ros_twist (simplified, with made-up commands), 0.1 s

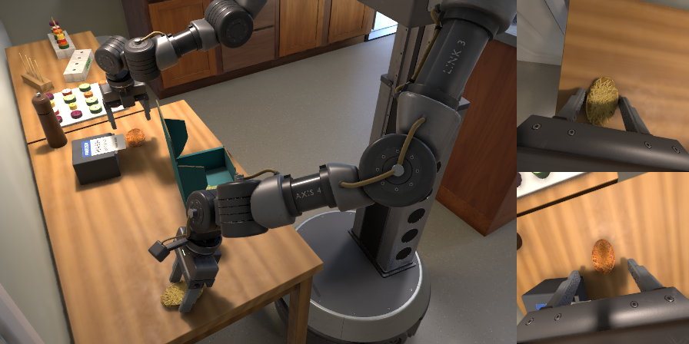R 608 -318 75, 1 -15 -99, -100 -9 0, 86. L 609 242 16, 41 1 -91, 3 -100 0, 62. Base. Camera 625 727 707, -27 -71 -65, -93 37 -2

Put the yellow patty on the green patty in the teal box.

right_twist: {linear: {x: 0.000, y: 0.000, z: 0.000}, angular: {x: 0.00, y: 0.00, z: 0.00}}
right_gripper: {position: 0.086}
left_twist: {linear: {x: 0.000, y: -0.006, z: -0.002}, angular: {x: 0.03, y: -0.03, z: 0.00}}
left_gripper: {position: 0.058}
cmd_vel: {linear: {x: 0.000, y: 0.000}, angular: {z: 0.00}}
